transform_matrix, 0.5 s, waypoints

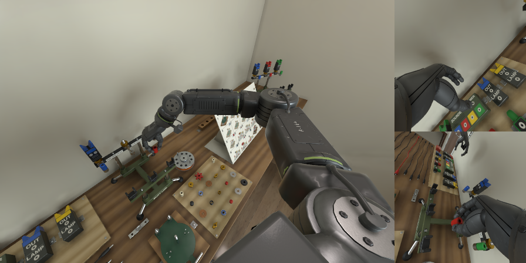R 516 -87 1052, -2 1 -100, 26 97 0, 9, tips 12 28 105, 21 50 105, 5 50 106, -9 36 47, -18 35 43. L 445 409 1042, -1 0 -100, -99 -15 1, 44, tips 12 -11 105, 20 -67 105, 6 -68 105, -8 -34 55, -18 -33 50. Base. Head -30 43. Camera 125 -41 1478, 63 -37 -68, -51 -86 0
right matrix: -0.965 0.261 -0.020 0.516 0.261 0.965 0.006 -0.087 0.021 0.001 -1.000 1.052; gripper: 0.009; thumb: 0.012 0.028 0.105; index: 0.021 0.050 0.105; middle: 0.005 0.050 0.106; ring: -0.009 0.036 0.047; little: -0.018 0.035 0.043
left matrix: 0.150 -0.989 -0.012 0.445 -0.989 -0.150 0.004 0.409 -0.005 0.011 -1.000 1.042; gripper: 0.044; thumb: 0.012 -0.011 0.105; index: 0.020 -0.067 0.105; middle: 0.006 -0.068 0.105; ring: -0.008 -0.034 0.055; little: -0.018 -0.033 0.050
base: 0.000 0.000 0.000
head: -0.531 0.752

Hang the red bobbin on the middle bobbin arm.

right matrix: -0.975 0.220 -0.015 0.590 0.220 0.975 0.007 -0.003 0.016 0.004 -1.000 1.054; gripper: 0.000; thumb: 0.014 0.040 0.101; index: 0.019 0.044 0.103; middle: 0.005 0.042 0.102; ring: -0.009 0.035 0.047
left matrix: 0.150 -0.989 -0.011 0.445 -0.989 -0.150 0.003 0.410 -0.005 0.010 -1.000 1.042
head: -0.530 0.752
